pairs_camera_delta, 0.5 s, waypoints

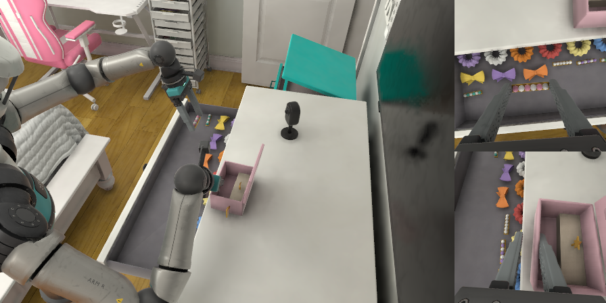R -34 82 980, 20 9 98, 96 20 -21, 24. L -99 -98 1083, 32 72 62, -25 69 -67, 63. Camera 891, -1 -69 -72

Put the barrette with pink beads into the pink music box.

R: position x=-4 y=-9 z=-31 rotation rx=+11.7 ry=+1.3 rz=-3.4 grip=-1 | L: position x=+28 y=+48 z=-68 rotation rx=-0.5 ry=+2.5 rz=-1.8 grip=-10
